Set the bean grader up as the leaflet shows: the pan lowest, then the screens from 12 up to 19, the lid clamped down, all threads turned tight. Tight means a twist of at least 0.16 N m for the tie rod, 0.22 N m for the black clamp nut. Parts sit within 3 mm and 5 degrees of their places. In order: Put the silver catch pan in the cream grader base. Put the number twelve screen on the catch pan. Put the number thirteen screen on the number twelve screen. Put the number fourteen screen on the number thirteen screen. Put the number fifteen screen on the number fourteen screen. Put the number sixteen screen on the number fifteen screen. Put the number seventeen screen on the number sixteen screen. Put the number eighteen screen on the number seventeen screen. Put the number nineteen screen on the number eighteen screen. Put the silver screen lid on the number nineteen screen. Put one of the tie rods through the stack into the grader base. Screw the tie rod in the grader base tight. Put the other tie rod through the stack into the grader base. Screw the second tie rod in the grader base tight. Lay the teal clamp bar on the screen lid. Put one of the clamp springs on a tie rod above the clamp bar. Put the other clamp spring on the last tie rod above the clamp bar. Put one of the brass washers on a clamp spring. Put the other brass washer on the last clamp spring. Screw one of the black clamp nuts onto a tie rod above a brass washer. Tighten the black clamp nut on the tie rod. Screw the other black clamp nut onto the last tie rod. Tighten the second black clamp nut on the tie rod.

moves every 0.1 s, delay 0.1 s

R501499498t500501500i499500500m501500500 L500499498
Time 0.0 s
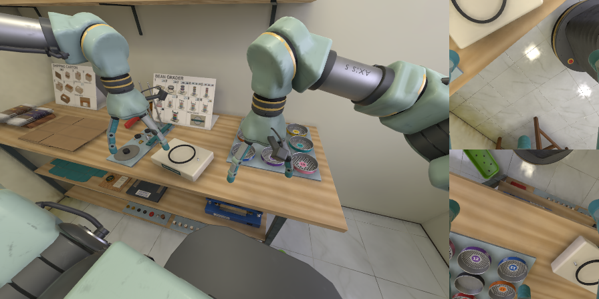C541 R521571313500600500409500542142t500418647i571541647m429541647e585528289 L440569337500600500591500459142t500582647i571459647m429459647e389499289 E524542

R506496498500499500500t500505500i496498500m504498500 L496499499500499500500
R515493498500498500500 L489501499500498500500
R528489497501495500500 L479503499500495500500
R540488496501492500500t500507502i491494503m509494503 L468507499500492500500
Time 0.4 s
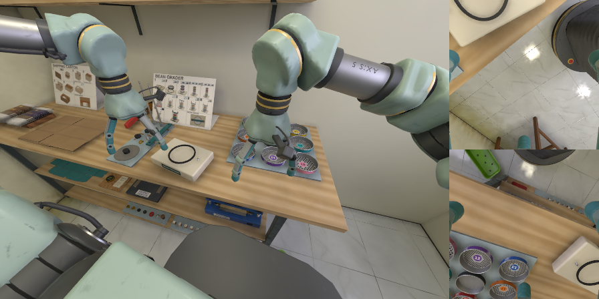C541 R524569313500600499408500540138t500423647i567539647m433539647e586527288 L437570337500600500592500460142t500582647i571459647m429459647e388500288 E524542

R544488496501491500500t500501500i499499500m501499500 L461510499501489500500
R542491496500491500500t500506501i491495502m509495502 L458513500501487501500
R533493497500493500500t500497499i502502499m498502499 L459515500500486501500
R524495498i503502498m497502498 L461516500500487501500
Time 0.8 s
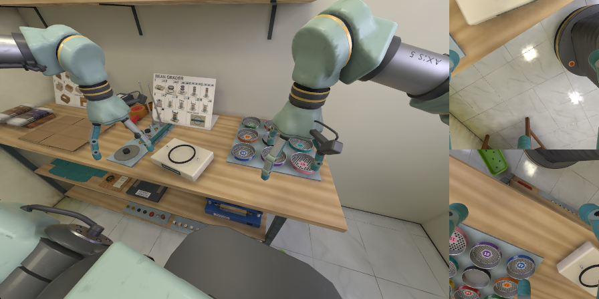C541 R539566312500600500405500530126t500428648i561535648m439535648e598524281 L423574338501600500596499473142t500582647i571459647m429459647e381506283 E524542

R515497498500498500500 L467516500500489501500
L473514500500492501500
L481511499500495501500
L488507498500497501500
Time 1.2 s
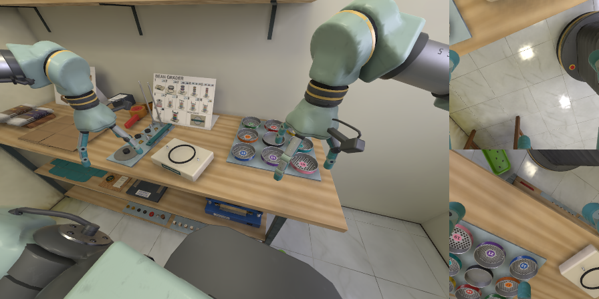C541 R544565312499600500404499527135t500424647i565538646m435538646e603523277 L412580339500600500599500486142t500582647i571459647m429459647e377510278 E524542

L494504499
L498501499
hold
hold
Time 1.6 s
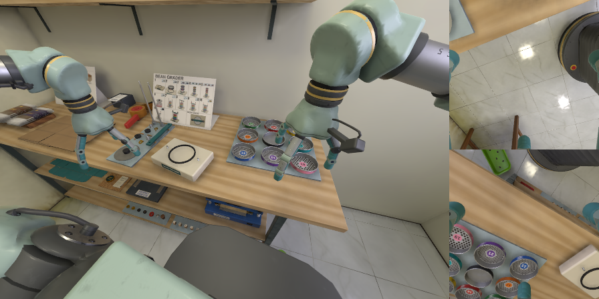C541 R544565312500600500404500527136t500423647i565538646m435538646e603523277 L409582339500600500599500488142t500582647i571459647m429459647e376511277 E524542

hold
hold
R501498498 L500497497
L501497497
R501498497 L501497497
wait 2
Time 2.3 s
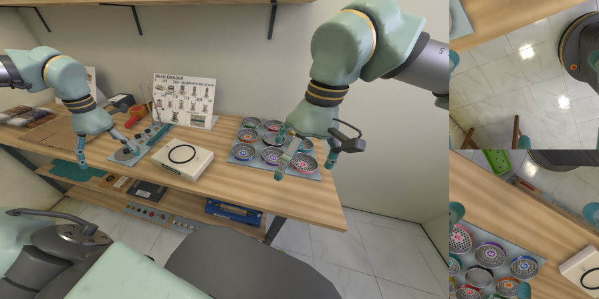C541 R544565312500600500404500527136t500423647i565538646m435538646e603523277 L409582338500600500599500488142t500582647i571459647m429459647e376510277 E524542

hold
hold
B501500506
B504501516
B507501529
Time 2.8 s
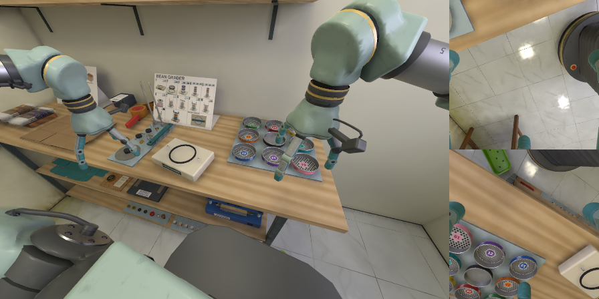C541 R544565312500600500404500527136t500423647i565538646m435538646e603523276 L409582338499600500599501488142t500582647i571459647m429459647e376510278 E524542

B510502541
R500499500 B513502553
B515503562
B517503569
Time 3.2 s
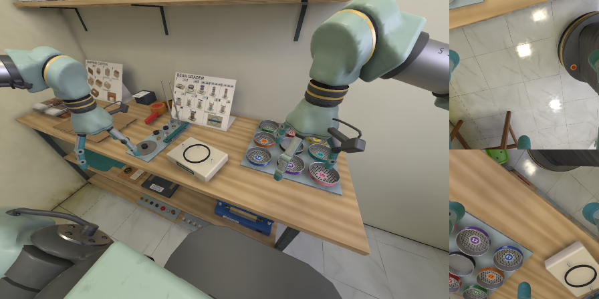C541 R544565312500600500404500527136t500423647i565538646m435538646e604523274 L409582338500600500599500488142t500582647i571459647m429459647e377510279 E524542

B518504574
B518504578
B518504579
B519504578
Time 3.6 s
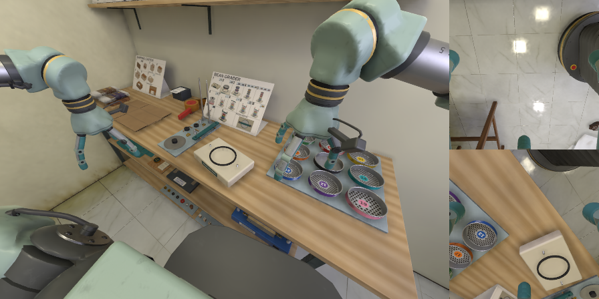C541 R544565312500600500404500527136t500423647i565538646m435538646e604523273 L409582338500600500599500488142t500582647i571459647m429459647e377510279 E524542

B518504574
R501499499 B516503568
B514502559
B512502550
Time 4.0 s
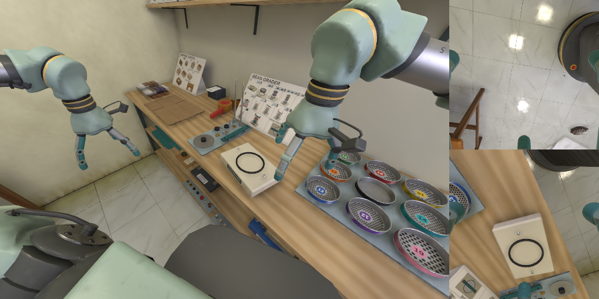C541 R544565312500600500404500527136t500423647i565538646m435538646e603523276 L409582338500600500599500488142t500582647i571459647m429459647e376510276 E524542

B510502539
B507501527
B503500514
hold
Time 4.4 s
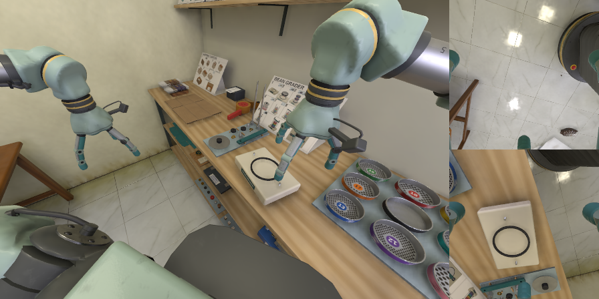C541 R544565311500600500404500527136t500423647i565538646m435538646e603523276 L409582338500600500599500488142t500582647i571459647m429459647e376510276 E524542

hold
hold
hold
hold
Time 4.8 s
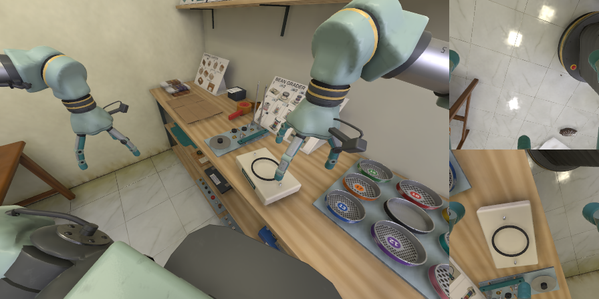C541 R544565312500600500404500527136t500423647i565538646m435538646e603523277 L409582338500600500599500488142t500582647i571459647m429459647e376510277 E524542

E497500
E480500
E450501
E415501
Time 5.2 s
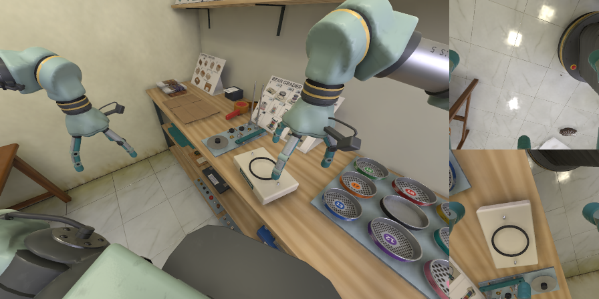C541 R541565313500600500403500523136t500423647i565538646m435538646e601523281 L405582334500600500600500492142t500582647i571459647m429459647e374510272 E522542

E386502
E372502
E374502
E393502
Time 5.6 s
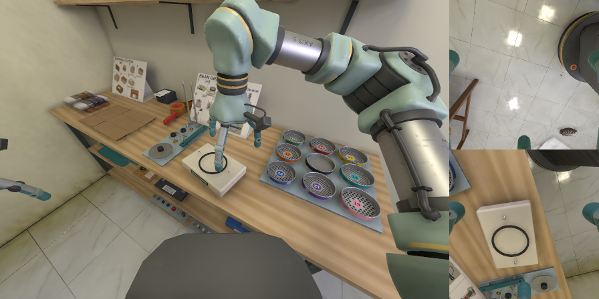C542 R498565323500600500403500477136t500423647i565538646m435538646e566523320 L367582281500600500593500537142t500582647i571459647m429459647e367510211 E495542

E426501
hold
hold
hold
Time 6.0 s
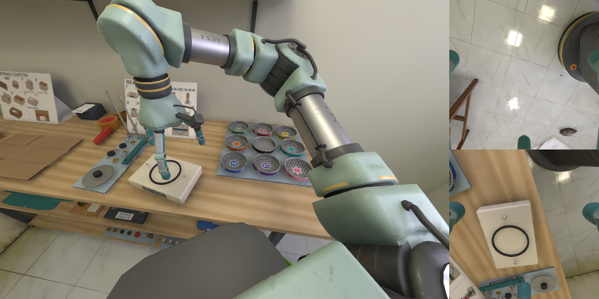C542 R467565317500600500415500448136t500423647i565538646m435538646e533523336 L356582236500600500576500565142t500582647i571459647m429459647e379510170 E477543

hold
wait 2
R503499500
R508502506500499500500
R516507513500498500500
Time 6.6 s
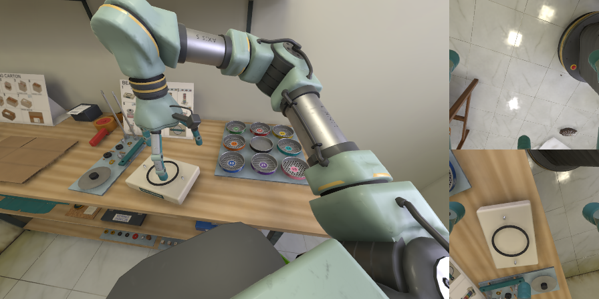C542 R468565317500600500415500447136t500423647i565538646m435538646e533523337 L356582235500600500576500565142t500582647i571459647m429459647e379510169 E477543

R526513523500496500500
R535518532500495500500
R542522539500493500500
R546524543500491500500
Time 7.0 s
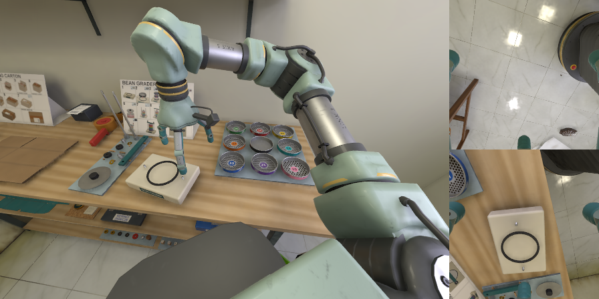C542 R478571328500600500418500442136t500423647i565538646m435538646e547527339 L356582235500600500576500565142t500582647i571459647m429459647e379510169 E477543

R549525545500490500500
R550526546501489499500
R550526546501489499500
R550526546501489499500
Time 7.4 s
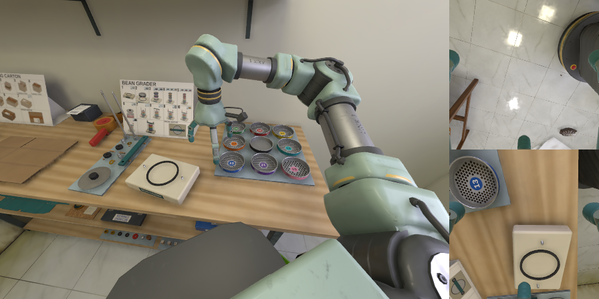C542 R494580342500600500426500433136t500423647i565538646m435538646e561532340 L356581235500600500576500565142t500582647i571459647m429459647e379510169 E477543

R549526546500488500500
R549527547500488500500
R549527547500488500500
R549527547501488500500
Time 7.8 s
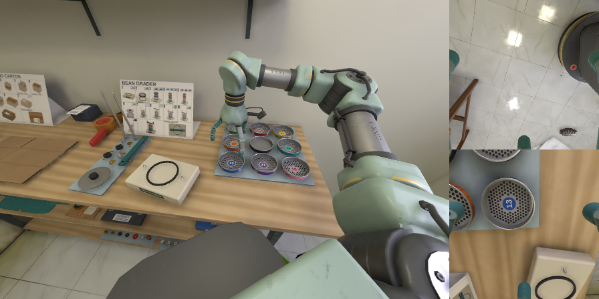C542 R513591362500600499438499421136t500423647i565538646m435538646e579538337 L356581235500600500576500565142t500582647i571459647m429459647e379510169 E477543

R548527546501488500500
R548528546501489500500
R546527544501490500500
R543525541501490500500
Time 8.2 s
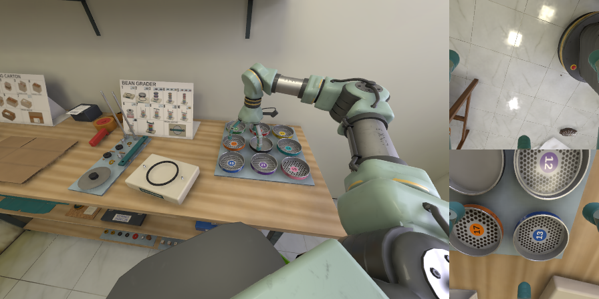C542 R528600377500600499449499414136t500423647i565538646m435538646e585542335 L356581235500600500576500565142t500582647i571459647m429459647e378510169 E477543

R539523537501492499500
R535522534501493499500
R529520529501495499500
R524516524501496500500
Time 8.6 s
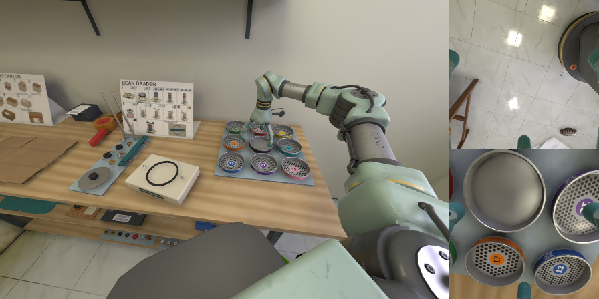C542 R542609390500600499458499409136t500423647i565538646m435538646e586546335 L356581235500600500576500565142t500582647i571459647m429459647e378510169 E477543

R519513517501497500500
R514511512501497500500
R508511507
R504511503
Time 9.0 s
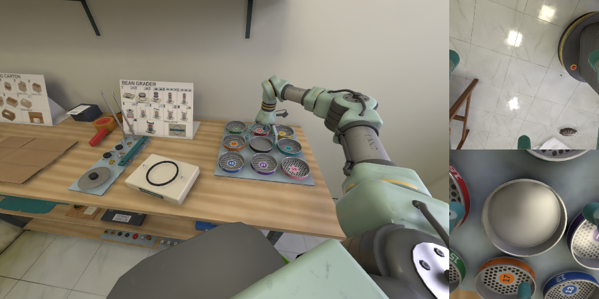C542 R549615397500600500462500408136t500423647i565538646m435538646e584550336 L356581235500600500576501565142t500582647i571459647m429459647e378510169 E477543

hold
R501503499
hold
hold
hold
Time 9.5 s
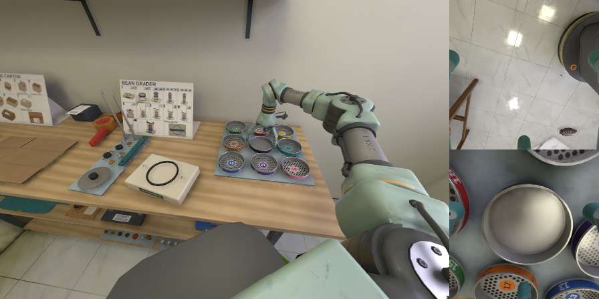C542 R549618397500600500462500408136t500423647i565538646m435538646e584551336 L356581235500600500576501565142t500582647i571459647m429459647e378510169 E477543

hold
R499498499
hold
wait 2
R501505497
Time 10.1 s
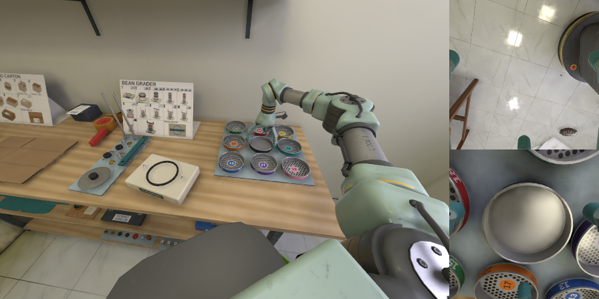C542 R549617397500600500462500408136t500423647i565538646m435538646e584551336 L356581235500600500576501565142t500582647i571459647m429459647e379510169 E477543

R502511495
R503518495
R502519497
R501518498
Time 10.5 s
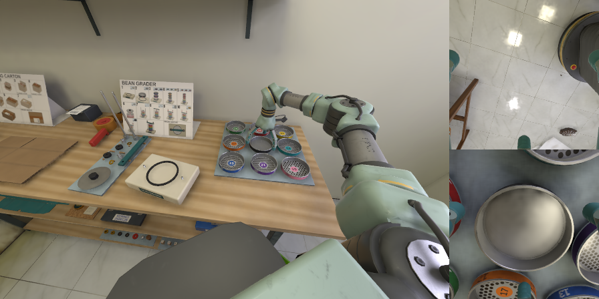C542 R550622396500600500462500408136t500423647i565538646m435538646e585553336 L356581235500600500576501565142t500582647i571459647m429459647e378510169 E477543

R501513499
hold
hold
R500499499
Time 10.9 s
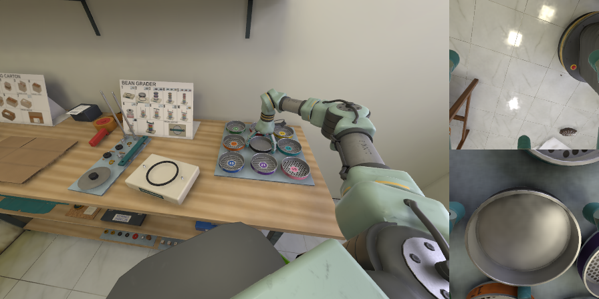C542 R550627396500600500462500408136t500423647i565538646m435538646e584556336 L356581235500600500576500565142t500582647i571459647m429459647e378510169 E477543

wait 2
Rt500509499i492495500m508495500
Rt500513499i489493500m511493500
Rt500511500i489494500m511494500
Rt500507500i495497500m505497500
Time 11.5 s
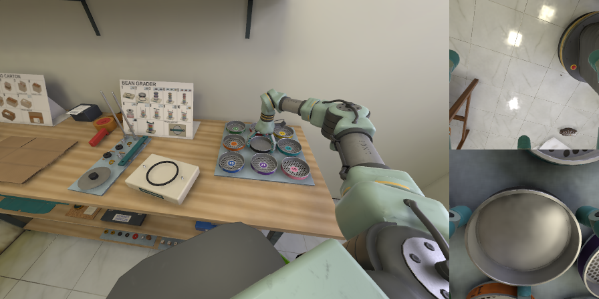C542 R550627396500600500462500408116t500434646i557533646m443533646e584556336 L356581235500600500576501565142t500582647i571459647m429459647e378510169 E477543

Rt500496501i496498501m504498501
Rt500502502i489493502m511494502
Rt500509502i482489501m518490501
Rt500513502i480489501m519489501
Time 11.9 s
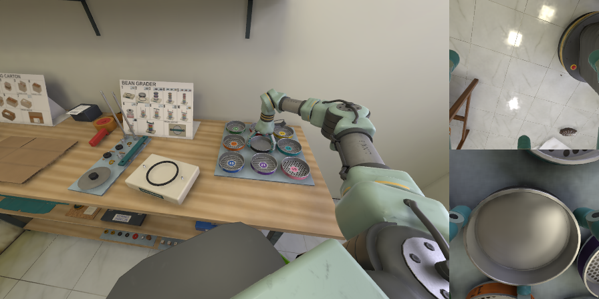C542 R549627396500600500462500408114t500431647i556532647m445531647e584556336 L356581235500600500576501565142t500582647i571459647m429459647e378510169 E477543

R501494499m518490500
R501484499i481490500
R498472498
R494464496
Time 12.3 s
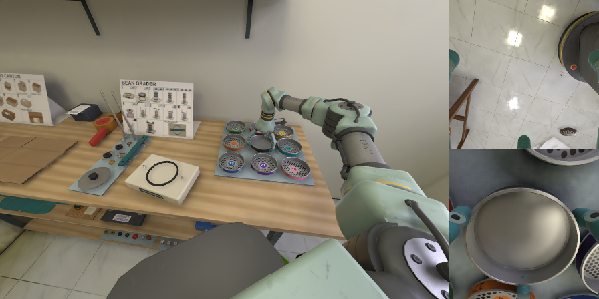C542 R549622396500600500462500408113t500432648i555531647m445530647e585553335 L356581235500600500576501565142t500582647i571459647m429459647e378510169 E477543

R481460490
R465460483
R449462476
R440467472499500500500
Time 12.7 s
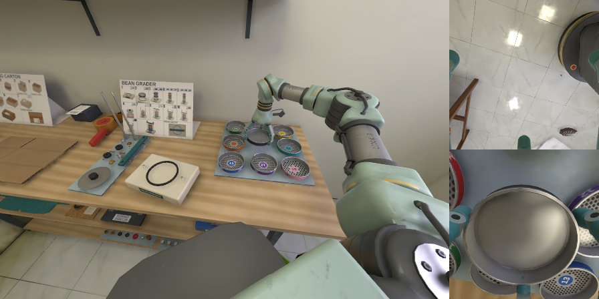C542 R538609391500600500462501408113t500432648i555531647m445530647e583546336 L356581235500600500576501565142t500582647i571459647m429459647e378510169 E477543

R436471470
R435475469
R435478468
R434481468
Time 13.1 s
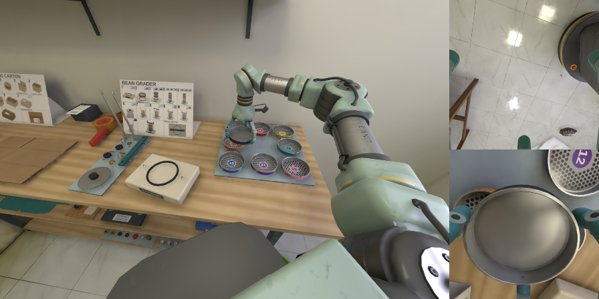C542 R518600382501600500462500408113t500432648i555531647m445530647e575542338 L356581235500600500576501565142t500582647i571459647m429459647e379510169 E477543

R433484467i482489500
R433489468
R433493467
R433497468
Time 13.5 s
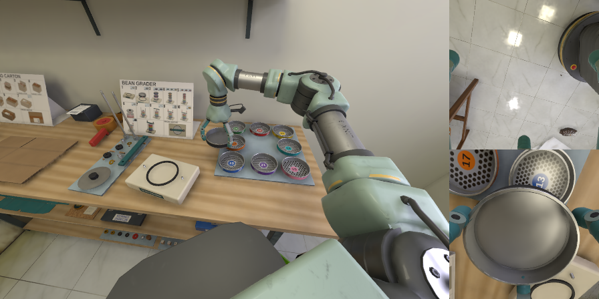C542 R490595369501600500462500408113t500432648i555531647m446530647e555539342 L356582235500600500576501565142t500582647i571459647m429459647e379510169 E477543

R433501468500500501500
R433504468
R433508468
R434511468 L502498499
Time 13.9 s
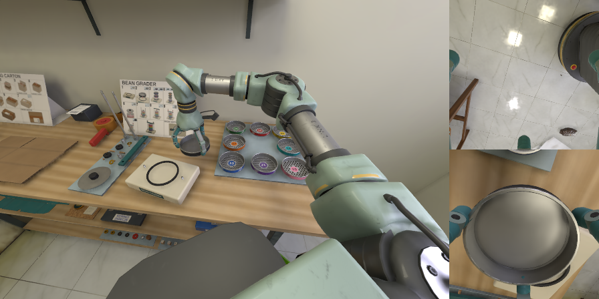C542 R465597358501600500462500408113t500432648i555531647m446530647e533540341 L356582235500600500576501565142t500582647i571459647m429459647e379510169 E477543

R437515469
R442518471
R452522476
R465525483
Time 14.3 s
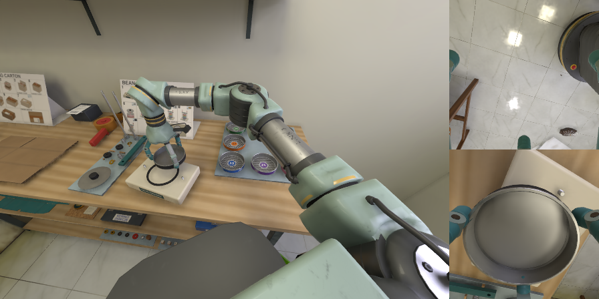C542 R443604348501600499462500408113t500432648i555531647m446530647e512545335 L356582235500600500576500565142t500582647i571459647m429459647e379510169 E477543

R480525490
R492521495i482489500m517490500
R500514498
R502506499
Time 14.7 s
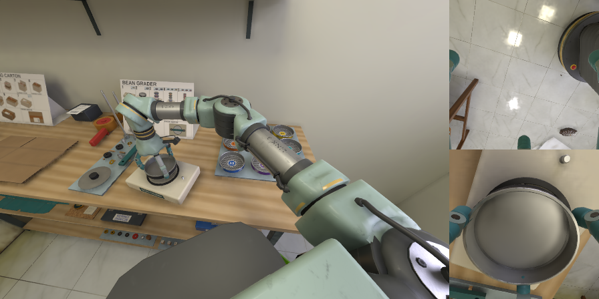C542 R437612345500600500462500408113t500432648i555531647m445530647e507549333 L357581235500600500576500565142t500582647i571459647m429459647e380510169 E477543

R502501499
hold
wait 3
R503498499
hold
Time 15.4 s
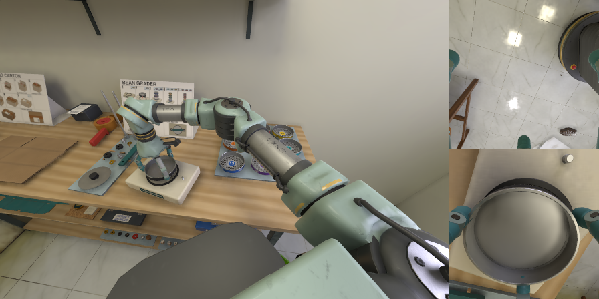C542 R437613345500600500462500408113t500432648i555531647m445530647e507551333 L356581235500600500576500565142t500582647i571459647m429459647e379510169 E477543

hold
hold
R501502498
R501505496i483488500m517489500
R501508496
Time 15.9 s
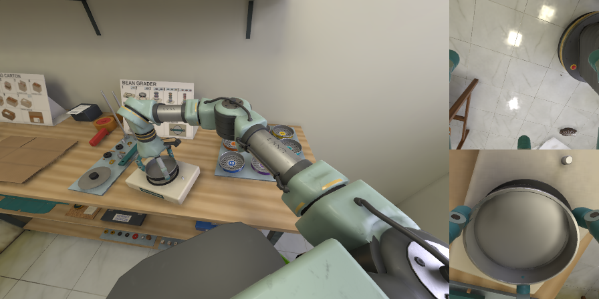C542 R438614345500600500462500408113t500432648i555531647m445530647e507552333 L356581235500600500576500565142t500582647i571459647m429459647e379510169 E477543

R502508498
R502505499
hold
hold
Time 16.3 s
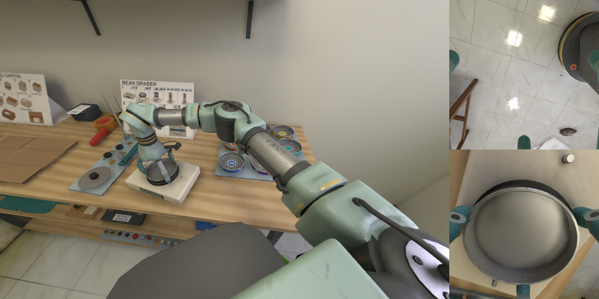C542 R438616344500600500462500408113t500431648i555530647m445530647e507553333 L357581235500600500576500565142t500582647i571459647m429459647e379510169 E477543

Rt500509501i487491500m512492500
Rt500503501i496497501m504497501
R501498499t500499500i501500500m499500500
R501496499t500498500i502501500m498501500
R502489499t500497500i503502500m497502500
R503480500t500496500i503502500m497502500
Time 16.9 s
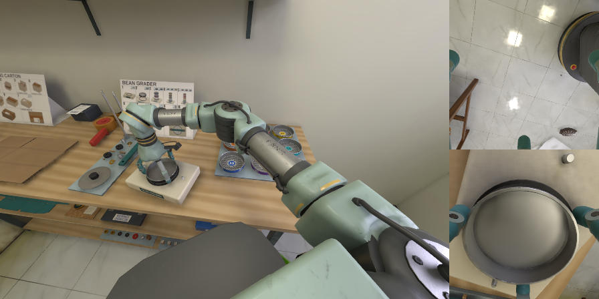C542 R438616344500600500462500408118t500429647i557531647m444531647e507552333 L356581235500600500576500565142t500582647i571459647m429459647e379510169 E477543

R510471501t500493500i508506500m491506500
R519468502t500496500m492506500
R532470505t500499499
R542473507
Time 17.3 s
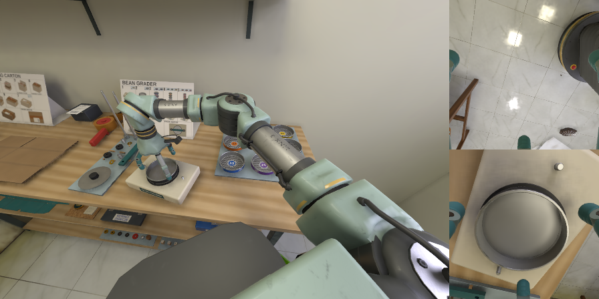C542 R440608345500600500462500408133t500422647i564536647m436536647e511547334 L357582235500600500576500565142t500582647i571459647m429459647e379510169 E477543

R552477508
R557480508
R562483509e558492512
R565485510e560495509
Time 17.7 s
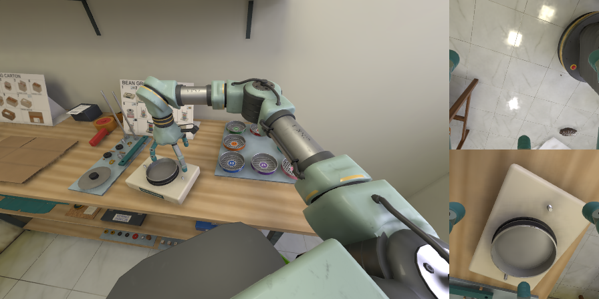C542 R457600348500600500462500408136t500424646i566537647m434538647e528541340 L356581235500600500576500565142t500582647i571459647m429459647e379510169 E477543

R568488511
R569491511
R570496511
R571500511
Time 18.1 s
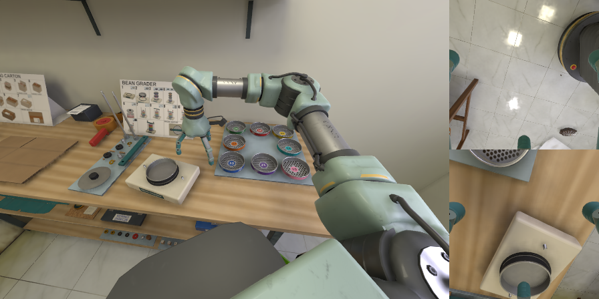C542 R484595352500600500462500408136t500424646i566537647m434538647e557539342 L356581235500600500576500565142t500582647i571459647m429459647e379510169 E477543

R571505512
R570508512
R569513511
R569516511
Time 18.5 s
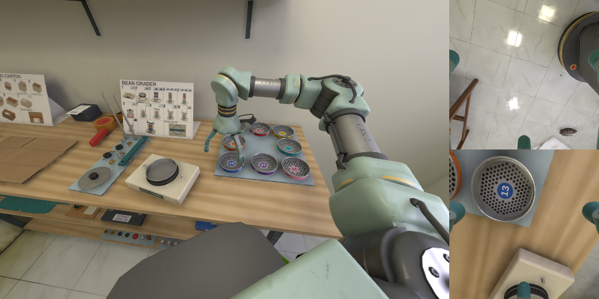C542 R506597356500600500462500408136t500424646i566537647m434538647e575541338 L356581235500600500576500565142t500582647i571459647m429459647e379510169 E477543

R568520511
R566522511
R559525509
R551527507
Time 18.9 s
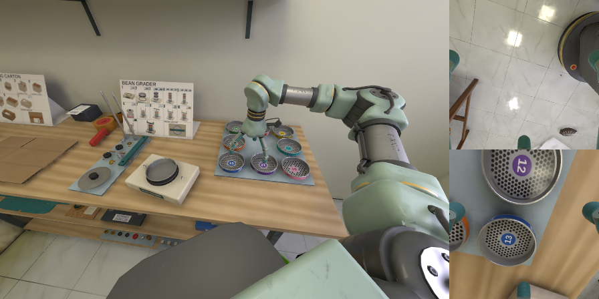C542 R533605360500600500462499408136t500424646i566537647m434538647e598546328 L356581235500600500576500565142t500582647i571459647m429459647e378510169 E477543

R538527506
R527526504
R514522502
R506517500
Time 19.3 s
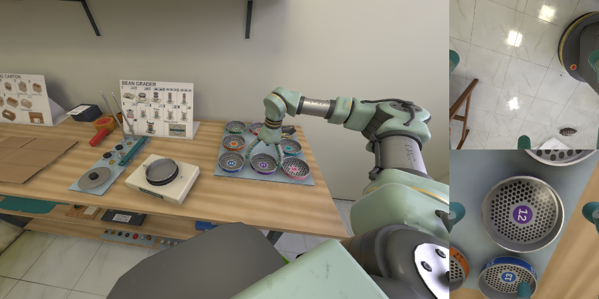C542 R546614362500600499462499408136t500424646i566537647m434538647e604550324 L356581235500600500576501565142t500582647i571459647m429459647e378510169 E477543

hold
R501503499
hold
hold
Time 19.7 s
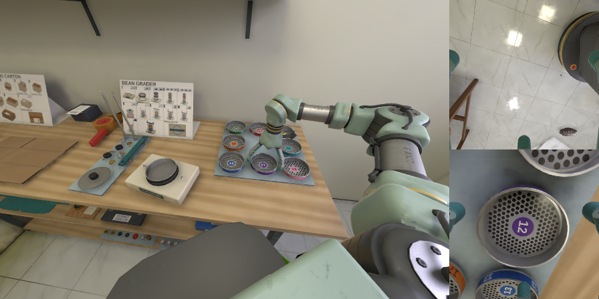C542 R547619363500600500462500408136t500424646i566537647m434538647e605552323 L356581235500600500576500565142t500582647i571459647m429459647e378510169 E477543

hold
hold
R499499500
hold
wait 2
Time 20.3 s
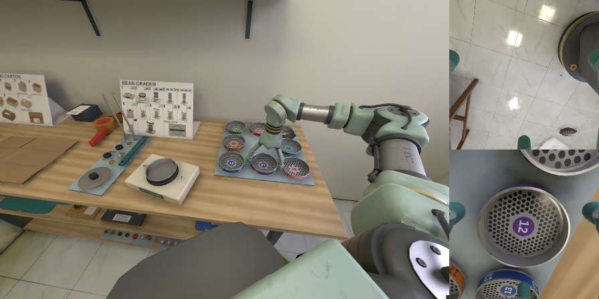C542 R547619363500600500462500408136t500424646i566537647m434538647e605552324 L356581235500600500576501565142t500582647i571459647m429459647e378510169 E477543

R500508498
R499517498
R499521498
R500517499
R501510499
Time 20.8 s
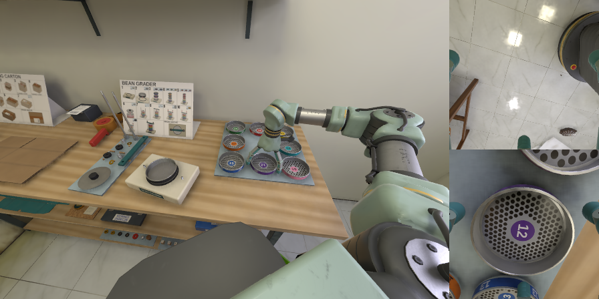C542 R546624363500600500462500408136t500424646i566537647m434538647e604554324 L356581235500600500576501565142t500582647i571459647m429459647e378510169 E477543

hold
R500500499
hold
hold
Rt500510501i493497500m506497500
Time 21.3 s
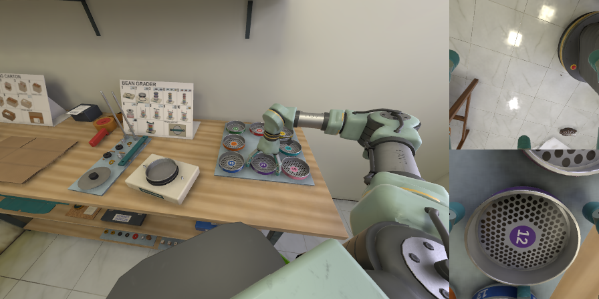C542 R546626363500600500462500408136t500424646i566537647m434538647e604556324 L356581235500600500576501565142t500582647i571459647m429459647e378510169 E477543

Rt500513501i490495500m510495500
Rt500512500i490495500
Rt500503500i492495500m509495500
Rt500496501i497498501m502499501
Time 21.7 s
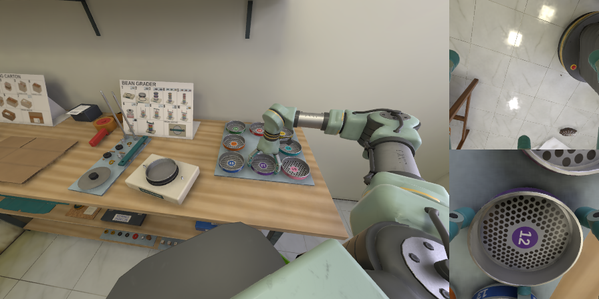C542 R546627362500600500462500408116t500435647i557533647m443533647e604556324 L356581235500600500576501565142t500582647i571459647m429459647e378510169 E477543

Rt500503502i490494502m509495502
Rt500511502i483491502m516492502
Ri483491501m517491501
R501494500
